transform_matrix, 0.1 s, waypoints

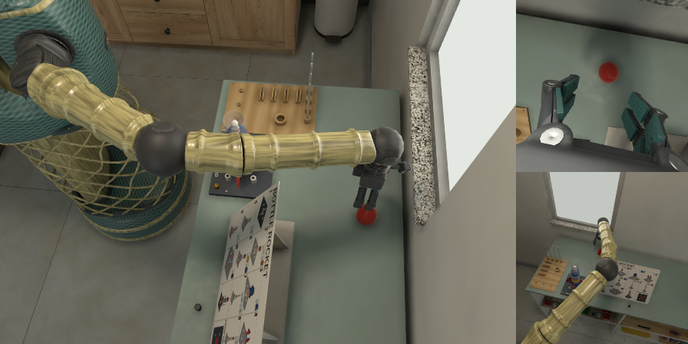R 882 -627 143, -1 1 -100, -41 -91 -1, 82. Base. Camera 576 -1101 1236, 2 47 -88, 99 -16 -6
matrix: 0.913 -0.409 -0.009 0.882 -0.409 -0.913 0.010 -0.627 -0.012 -0.005 -1.000 0.143; gripper: 0.082
base: 0.000 0.000 0.000

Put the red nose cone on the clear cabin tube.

matrix: 0.909 -0.417 0.002 0.899 -0.417 -0.909 -0.006 -0.645 0.004 0.005 -1.000 0.116
